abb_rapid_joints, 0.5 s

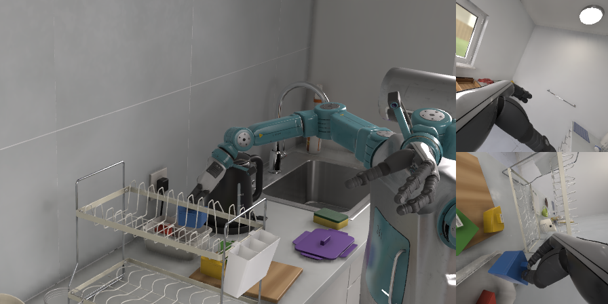R joints 98 87 -99 102 -78 36 115, 508 -450 162, 48 -26 -84, 48 88 1, 1, tips 15 34 124, 16 56 126, 6 45 63. L joints 32 131 10 130 -116 92 -20, 387 478 564, 89 30 -34, 27 -95 -13, 96, tips 15 12 123, 21 -106 124, 4 -106 125. Torso joints 326. Base. Camera 816 1446 956, -20 -93 -32, -98 19 5
T_ROB_R: MoveAbsJ [98.0,87.3,-99.4,102.1,-77.6,35.6,114.5], vmax, fine, tool0;
T_ROB_R: g_MoveTo 1.0;
T_ROB_R: Set_thumb [15.4,34.3,124.1];
T_ROB_R: Set_index [16.4,55.8,125.7];
T_ROB_R: Set_middle [6.3,44.8,62.7];
T_ROB_L: MoveAbsJ [31.6,130.6,10.4,129.8,-115.6,91.6,-20.2], vmax, fine, tool0;
T_ROB_L: g_MoveTo 96.0;
T_ROB_L: Set_thumb [15.1,12.0,123.1];
T_ROB_L: Set_index [21.2,-105.7,124.2];
T_ROB_L: Set_middle [4.1,-106.2,125.3];
Set_torso [326.4];
Set_base [0.0,0.0,0.0];

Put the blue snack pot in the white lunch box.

T_ROB_R: MoveAbsJ [95.7,85.1,-100.8,100.4,-89.1,30.9,129.4], vmax, fine, tool0;
T_ROB_R: g_MoveTo 0.0;
T_ROB_R: Set_thumb [16.5,46.2,120.5];
T_ROB_R: Set_index [18.2,43.3,121.2];
T_ROB_R: Set_middle [6.3,44.8,62.5];
Set_base [-0.1,-0.2,0.0];
